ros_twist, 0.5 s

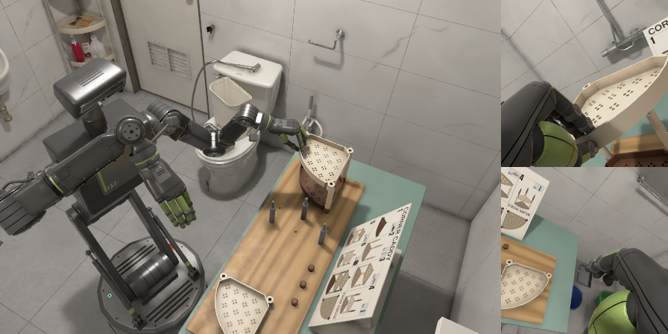R 426 -21 492, 0 0 -100, 100 0 0, 96, tips 15 -12 123, 21 106 124, 4 106 125, -13 107 122, -28 104 102. L 394 535 264, 45 26 -85, -65 -56 -51, 1, tips 15 -37 124, 22 -53 126, 5 -54 125, -13 -55 122, -27 -49 109. Base. Camera 992 -341 1338, -46 48 -75, 72 70 0

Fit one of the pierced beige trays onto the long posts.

right_twist: {linear: {x: 0.000, y: 0.000, z: 0.000}, angular: {x: 0.00, y: 0.00, z: 0.00}}
right_gripper: {position: 0.096}
right_thumb: {thumb_x: 0.000, thumb_y: 0.000, thumb_z: 0.000}
right_index: {index_x: 0.000, index_y: 0.000, index_z: 0.000}
right_middle: {middle_x: 0.000, middle_y: 0.000, middle_z: 0.000}
right_ring: {ring_x: 0.000, ring_y: 0.000, ring_z: 0.000}
right_little: {little_x: 0.000, little_y: 0.000, little_z: 0.000}
left_twist: {linear: {x: -0.040, y: 0.127, z: -0.027}, angular: {x: -0.01, y: -0.06, z: 0.03}}
left_gripper: {position: 0.000}
left_thumb: {thumb_x: 0.000, thumb_y: 0.000, thumb_z: 0.000}
left_index: {index_x: 0.000, index_y: 0.000, index_z: 0.000}
left_middle: {middle_x: 0.000, middle_y: 0.000, middle_z: 0.000}
left_ring: {ring_x: 0.000, ring_y: 0.000, ring_z: 0.000}
left_little: {little_x: 0.000, little_y: 0.000, little_z: 0.000}
cmd_vel: {linear: {x: 0.000, y: 0.000}, angular: {z: 0.000}}
